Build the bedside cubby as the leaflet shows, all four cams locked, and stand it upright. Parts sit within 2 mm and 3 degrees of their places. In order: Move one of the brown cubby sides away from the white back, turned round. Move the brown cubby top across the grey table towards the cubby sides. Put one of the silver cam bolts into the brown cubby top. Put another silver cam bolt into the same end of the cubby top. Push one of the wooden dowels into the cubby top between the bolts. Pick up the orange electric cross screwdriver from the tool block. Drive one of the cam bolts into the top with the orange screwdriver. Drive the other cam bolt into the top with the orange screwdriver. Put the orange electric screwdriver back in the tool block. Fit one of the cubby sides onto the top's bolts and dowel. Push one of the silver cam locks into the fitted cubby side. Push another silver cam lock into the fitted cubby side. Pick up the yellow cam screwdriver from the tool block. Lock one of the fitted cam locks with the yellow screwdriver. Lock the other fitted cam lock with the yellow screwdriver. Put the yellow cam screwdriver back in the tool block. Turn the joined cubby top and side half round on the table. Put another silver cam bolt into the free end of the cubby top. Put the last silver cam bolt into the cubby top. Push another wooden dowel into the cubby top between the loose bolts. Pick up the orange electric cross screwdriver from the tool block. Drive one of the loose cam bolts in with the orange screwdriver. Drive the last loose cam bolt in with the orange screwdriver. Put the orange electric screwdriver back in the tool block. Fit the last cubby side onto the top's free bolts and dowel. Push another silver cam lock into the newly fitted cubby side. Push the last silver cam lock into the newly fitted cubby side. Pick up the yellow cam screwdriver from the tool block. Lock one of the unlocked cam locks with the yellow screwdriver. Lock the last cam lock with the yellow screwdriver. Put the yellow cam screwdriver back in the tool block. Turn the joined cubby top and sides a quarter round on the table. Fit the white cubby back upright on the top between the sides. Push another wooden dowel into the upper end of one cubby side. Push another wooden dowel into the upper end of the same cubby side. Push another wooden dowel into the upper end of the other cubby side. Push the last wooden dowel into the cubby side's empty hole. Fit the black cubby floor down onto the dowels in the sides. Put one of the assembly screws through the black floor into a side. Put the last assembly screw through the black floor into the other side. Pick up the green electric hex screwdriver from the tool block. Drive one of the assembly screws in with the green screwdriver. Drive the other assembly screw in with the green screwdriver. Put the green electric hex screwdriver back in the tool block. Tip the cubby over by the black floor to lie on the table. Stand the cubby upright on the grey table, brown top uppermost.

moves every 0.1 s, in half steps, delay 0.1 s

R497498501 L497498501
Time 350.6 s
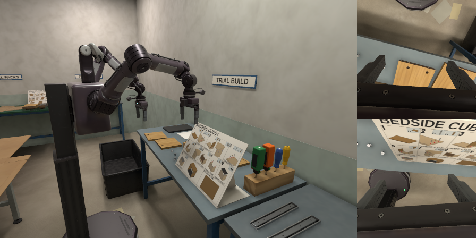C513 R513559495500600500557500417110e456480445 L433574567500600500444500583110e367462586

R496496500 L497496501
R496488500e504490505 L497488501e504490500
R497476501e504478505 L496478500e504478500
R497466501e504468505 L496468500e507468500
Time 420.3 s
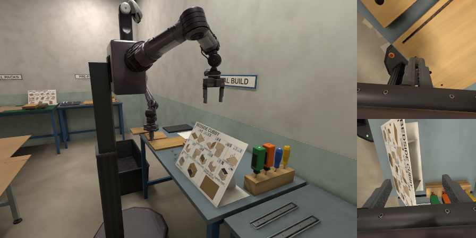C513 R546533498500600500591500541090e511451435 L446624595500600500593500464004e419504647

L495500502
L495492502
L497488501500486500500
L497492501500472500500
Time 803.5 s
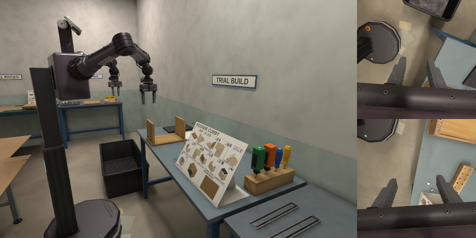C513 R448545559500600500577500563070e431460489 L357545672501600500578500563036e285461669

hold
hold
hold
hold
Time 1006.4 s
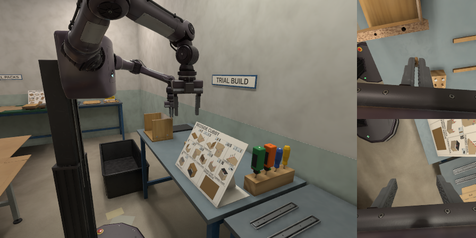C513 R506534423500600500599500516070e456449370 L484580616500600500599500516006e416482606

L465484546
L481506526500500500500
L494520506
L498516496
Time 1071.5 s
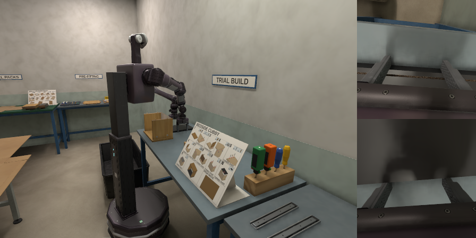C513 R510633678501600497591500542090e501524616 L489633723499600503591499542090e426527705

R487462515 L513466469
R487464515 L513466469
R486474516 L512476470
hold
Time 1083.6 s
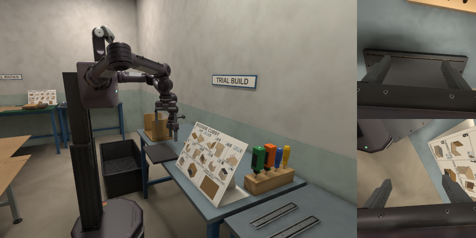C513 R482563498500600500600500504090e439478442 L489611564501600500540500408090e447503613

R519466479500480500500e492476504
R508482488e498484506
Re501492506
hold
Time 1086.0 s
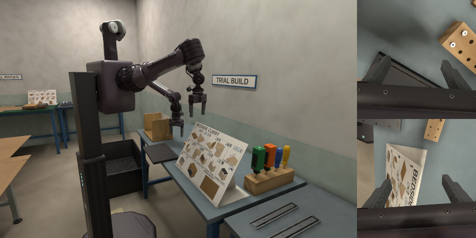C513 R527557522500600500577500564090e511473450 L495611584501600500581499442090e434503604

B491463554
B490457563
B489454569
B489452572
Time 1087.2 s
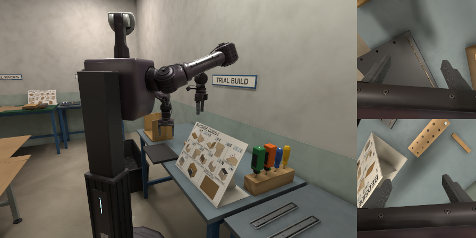C513 R534558544500600500537500593090e553473474 L476611583501600501599500487090e411503572

hold
hold
hold
hold
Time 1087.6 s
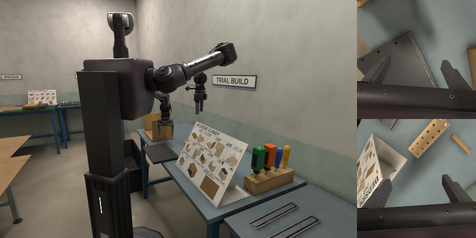C513 R534558544500600500537500593090e553473474 L475611583501600501599499487090e411503572

L489498487500498492460
L477500479503496484460
L466500466503494476460
L458498456504492468460
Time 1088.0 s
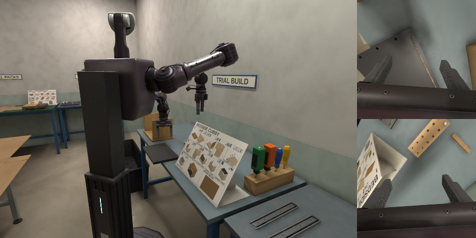C513 R534558544500600500537500593090e553473474 L473611579508600502599492489079e405503574

L457496450504490464500
L459496450504490466500
L459496450504492466500
L459496450504492466500e400516493
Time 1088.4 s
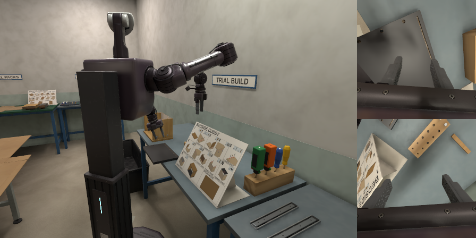C513 R534558544500600500537500593090e553473474 L464610569533594507594467495046e381505579

L457496450504492466500
L459494450504492464500e391540470
L459496450504492464500e382558454
L459496452504490466500e385562440
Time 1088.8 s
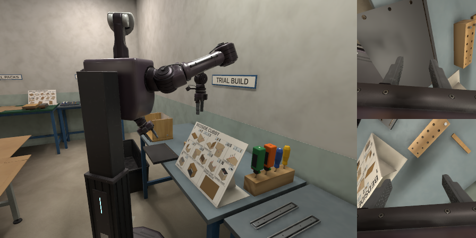C513 R534558544500600500537500593090e553473474 L455609558556582513583444499046e358511575

L458498456504490466500e400560430
L462500460506490464500e418554429
L468506464506492464500e443548437
L470512466506492464500e463546446
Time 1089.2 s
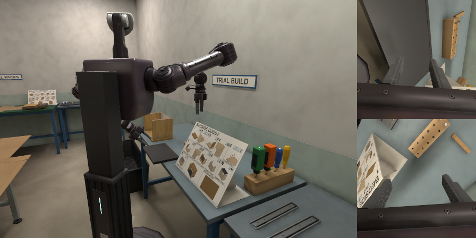C513 R534557544500600500537500593090e553473474 L445610548575563521563423503046e333526557

L474516471506490464500e480548455
L477520477506490464500
L481526479506490464500
L483532481506490466500e518564467
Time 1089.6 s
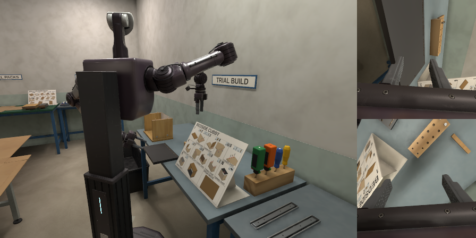C513 R534558544500600500537500593090e553473474 L440614543586543528544410504046e330534550

L487538485506490466500e520570457
L489542489506490466500
L492548492506490464500
L496550496504492466500
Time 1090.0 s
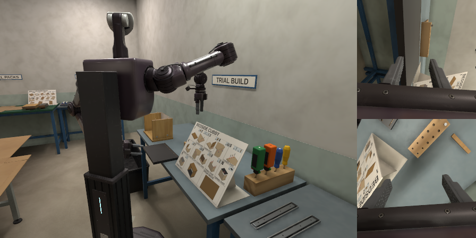C513 R534558544500600500537500593090e553473474 L438623540592518536518402502046e335549541

L498542498503494474500
L498532500503494482500e529546440
L496520500e512526459
L496508500500498498500
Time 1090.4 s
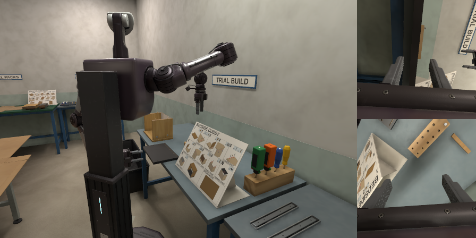C513 R534558544500600500537500593090e553473474 L438631540592500540500400500046e345563528

hold
hold
hold
hold
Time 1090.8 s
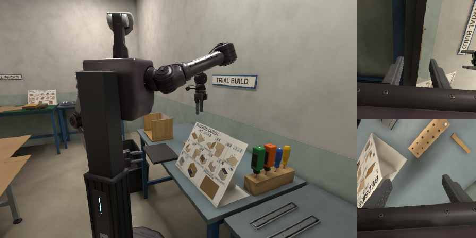C513 R534558544500600500537500593090e553473474 L437632540592500540500400500046e345564526

hold
hold
L500500500
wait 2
L498498500
L504498502
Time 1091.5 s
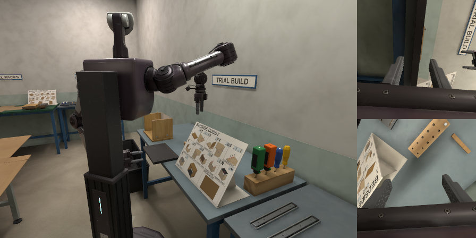C513 R534558544500600500537500593090e553473474 L437632540592500540500400500046e345564526

L514500505
L527500512502500500500
L537498518
L543498520
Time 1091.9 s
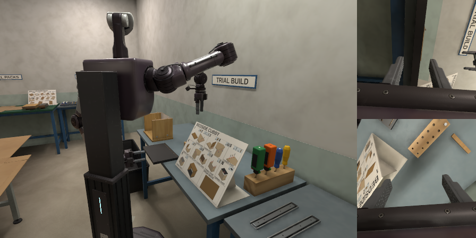C513 R534558544500600500537500593090e553473474 L442632542592500540500400500046e347565526

L545500518
L545500518
L545498518
L533498514
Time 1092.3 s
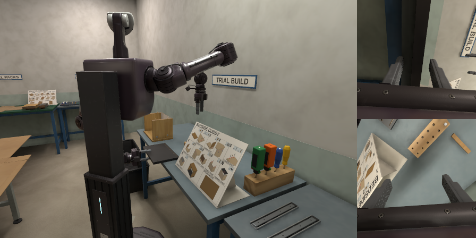C513 R534558544500600500537500593090e553473474 L454632547592500540500400499046e354567529

hold
L500500500
L498498498500500500460
L498498498500500500460
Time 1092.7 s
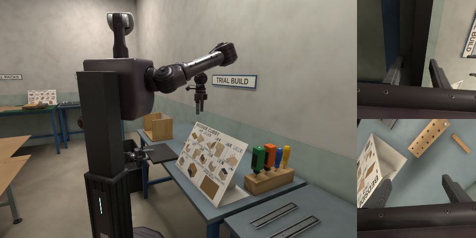C513 R534558544500600500537500593090e553473474 L456632548592500540500400500046e355568529

L498500500500500500460
L498500500
hold
L498498498500500500463
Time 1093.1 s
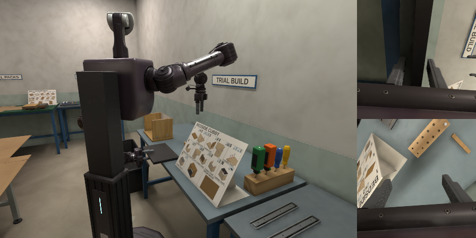C513 R534558544500600500537500593090e553473474 L456632548592500540500400500030e355568529

hold
hold
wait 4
L498488498
L498478498
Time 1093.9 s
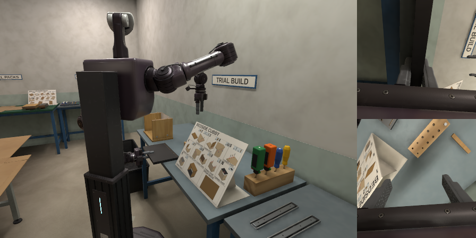C513 R534558544500600500537500593090e553473474 L455632548591500540500400500016e355567529

L498470500
L498470500
L498478500
L500488500
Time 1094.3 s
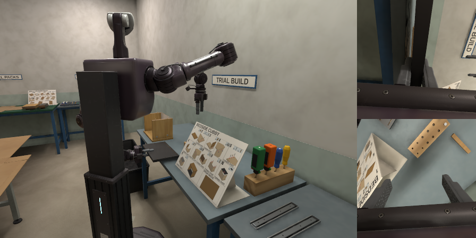C513 R534558544500600500537500593090e553473474 L455627548592502540502400500016e351565532

hold
hold
R498494498 L498492498502500496500
R496480498e500482506 L498478498e508484502
R496462498e500464506 L498460500e506466504
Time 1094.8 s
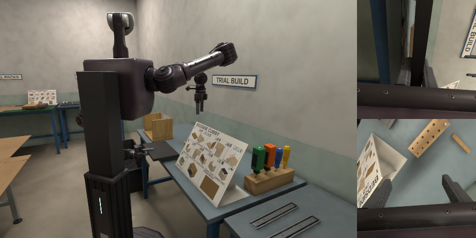C513 R534557544500600500537500593090e553473474 L455626548592501540501400500016e351564533

R498454498e498456504 L500450500e502458502
R498454498e498458504 L498452498e498460502
R498458498e500462506 L498456498e502462500
R498472498e500466508 L498470498502500496500e508470492
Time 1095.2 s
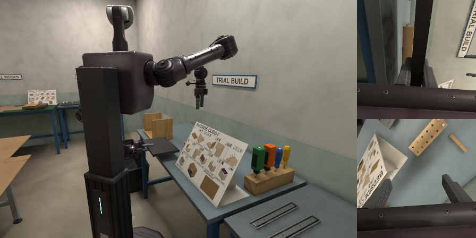C513 R534548544500600500537500593090e553465474 L455617548592501540501400500016e350556534

Le510488493
hold
hold
hold
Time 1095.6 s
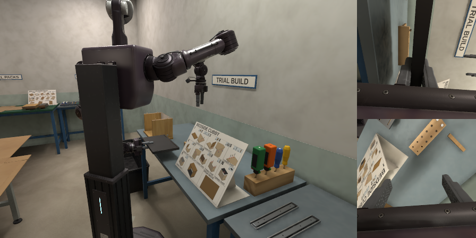C513 R534545544500600500537500593090e553461474 L455614548592500540501400499016e352552533

hold
L498474504508500498500
L497448512516500503500
L497422522522500507500
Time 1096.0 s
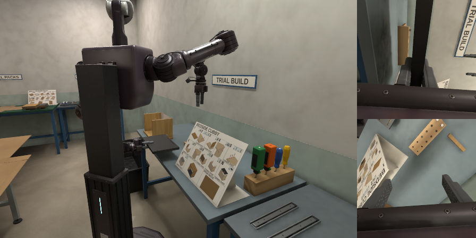C513 R534545544500600500537500593090e553461474 L455612548592500540501400498016e351551534

L497402526528500508500
L497394526532500508500
L497392526532500510500
L499392526534500510500e468438538
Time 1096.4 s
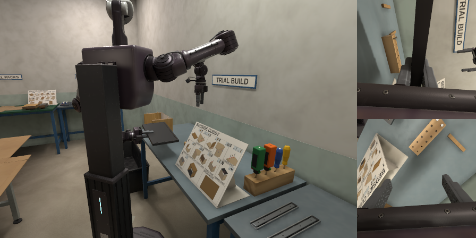C513 R534545544500600500537500593090e553461474 L455593554592501540510403478016e342540544

L499394526534500510500
L498400528534500510500
L496406528534500510500
L496414528534500510500
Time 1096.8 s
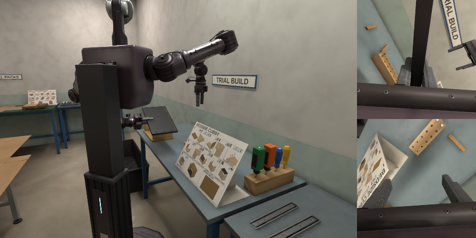C513 R534545544500600500537500593090e553460474 L455571560592501540521413455016e334526550

L496424528534500510500
L494432528536500510500
R498498498 L494438528536500510500
L494448528534500510500
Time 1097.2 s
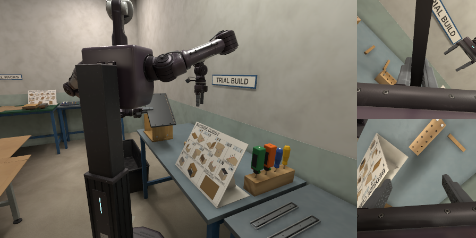C513 R534545544500600500537500593090e553460474 L454554567592501540529430435016e327515551

L494456528533500512500e492468506
L494464530533500512500
L494472530534500510500
L494480528536500510500
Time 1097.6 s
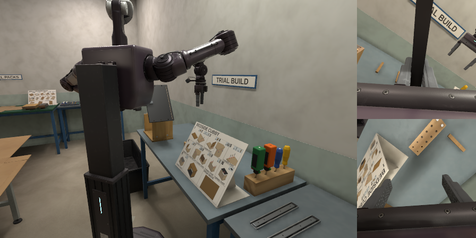C513 R534545544500600500537500593090e553461474 L453545574592501540535452419016e324508551

L494484528535498512500
L494488528533498512500
L494492528533500512500
L492496528533500512500
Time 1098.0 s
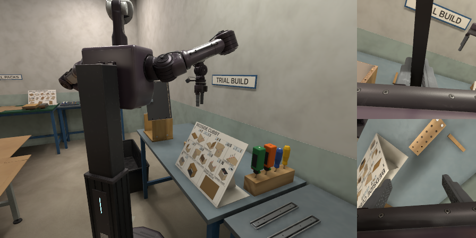C513 R534545544500600500537500593090e553461474 L452543581592500540539479411016e323505551

L492496530533500512500
L494498528533500512500
L495496526532500510500
L495494514520500505500
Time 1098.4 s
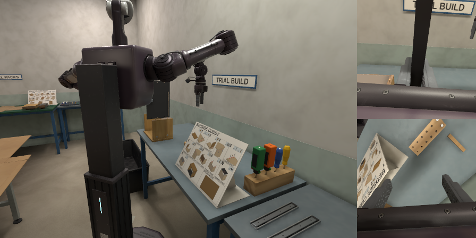C513 R534545544500600500537500593090e553461474 L451543588592501540540507408016e323504551

hold
hold
hold
hold
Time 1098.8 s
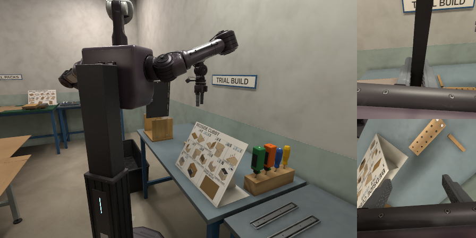C513 R534545544500600500537500593090e553461474 L450543590592501540539515409016e323503551

hold
L500496496
hold
L500494496
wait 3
L497496510516500503500
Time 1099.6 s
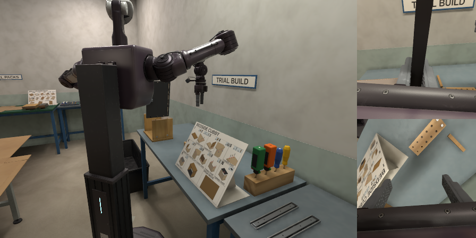C513 R534545544500600500537500593090e553461474 L451542589592501540539515409016e323503551

L495496524532500510500
L492496530535500512500
L492496530533500512500
L494496528533498512500
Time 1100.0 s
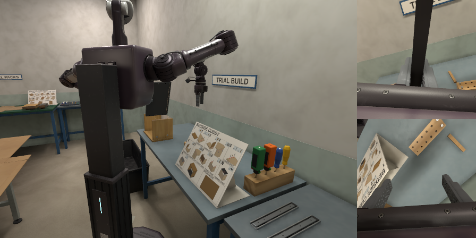C513 R534545544500600500537500593090e553461474 L450543595592500540537537415016e323503552

L495496526533498512500
L492496528533500512500
L492496528533500512500
L494498530533500512500
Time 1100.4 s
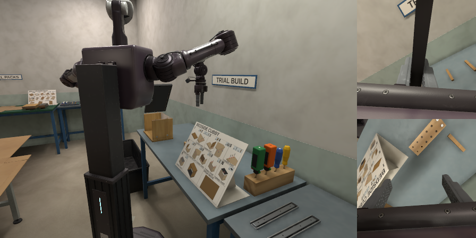C513 R534545544500600500537500593090e553461474 L448543602592501540530564430016e324502553

L494500530533500512500
L492504534533500512500e517496519
L492512538533498512500e517500519
L494518544535498512500
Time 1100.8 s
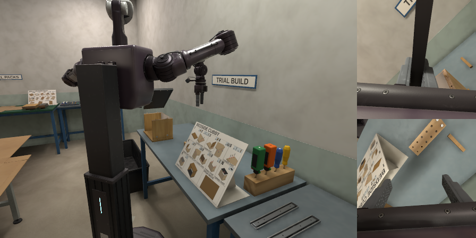C513 R534545544500600500537500593090e553461474 L447544609592501540523581446016e326501555

L493528548533500514500
L491536556533500512500e546500541
L489544561533498512500e563490554
L488554567533498512500e573508550
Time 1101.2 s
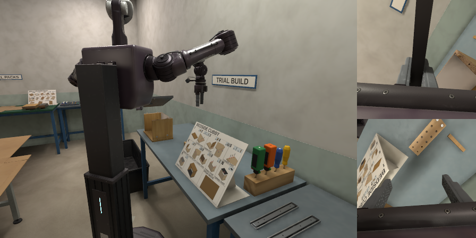C513 R533545544500600500537500593090e553460474 L446553621592500540513594468016e332503560

L488562571531500512500e572534536
L490568570527500512500e573556524
L488568567526498507500
L489562557520498505500
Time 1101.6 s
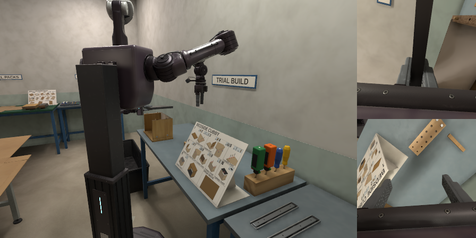C513 R534545544500600500537500593090e553461474 L444567638592501540503599490016e348508569

L492554546514498505500
L495538526508498502500
L496526504
L496510496
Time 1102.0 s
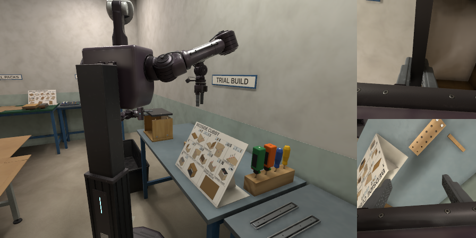C513 R534545544500600500537500593090e553461474 L442579646592501540499600499016e361523568

L498498496502498496500
hold
hold
hold
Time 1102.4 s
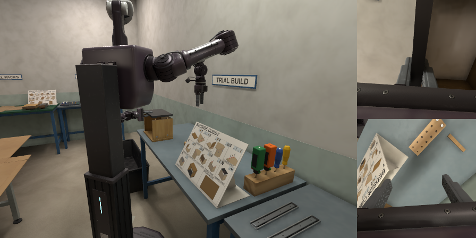C513 R534545544500600500537500593090e553461474 L442580646591501541500600499016e363526566

hold
L498490494
L498488494
L500490494
L500492494
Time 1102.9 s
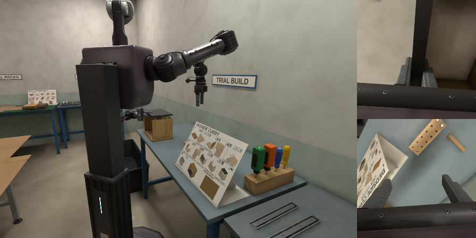C513 R534545544500600500537500593090e553461474 L442580646591501541500600499016e362526567

hold
hold
L500496496
L500502496
L500504494502500498500
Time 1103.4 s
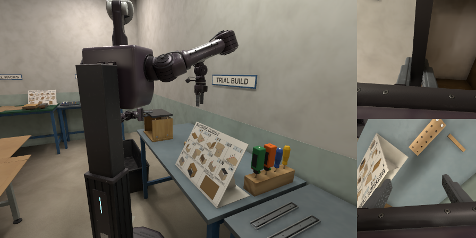C513 R534545544500600500537500593090e553461474 L442581646591501541500600499016e362526566

L500504496
hold
hold
hold
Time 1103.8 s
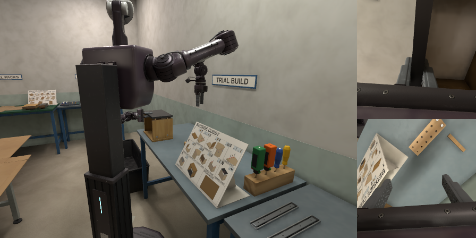C513 R534545544500600500537500593090e553461474 L442582647591501541499600500016e364529565

L500494494502502496500
L500498494
L500500494
L500498494
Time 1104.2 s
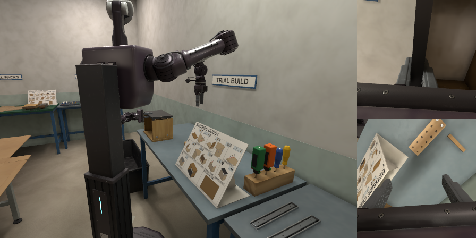C513 R534545544500600500537500593090e553461474 L442583646592500540500600500016e366531564

L500500494
L500502494502500498500
L500500494
hold
